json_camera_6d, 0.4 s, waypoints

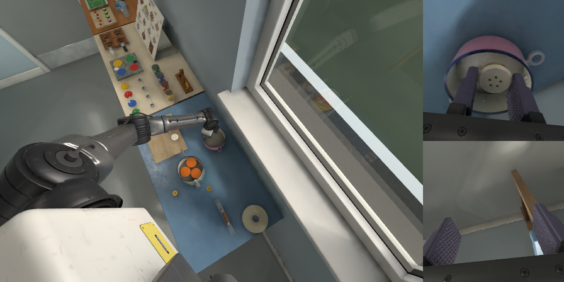R -248 718 619, 0 36 93, -32 -88 34, 94. L -10 -46 953, 0 36 93, 39 -86 33, 40. Base. Head 46 69. Camera 952, 0 -36 -93
{"right": {"position": [-0.248, 0.718, 0.619], "rotation": [-0.948, 0.299, -0.112, -0.319, -0.883, 0.344], "gripper": 0.094}, "left": {"position": [-0.010, -0.046, 0.953], "rotation": [-0.920, -0.364, 0.143, 0.391, -0.859, 0.329], "gripper": 0.040}, "base": [0.000, 0.000, 0.000], "head": [0.809, 1.201]}

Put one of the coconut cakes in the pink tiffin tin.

{"right": {"position": [-0.249, 0.718, 0.618], "rotation": [-0.945, 0.303, -0.119, -0.326, -0.882, 0.342], "gripper": 0.094}, "left": {"position": [-0.010, -0.028, 0.993], "rotation": [-0.918, -0.369, 0.146, 0.397, -0.855, 0.334], "gripper": 0.039}, "base": [0.000, 0.000, 0.000], "head": [0.809, 1.201]}
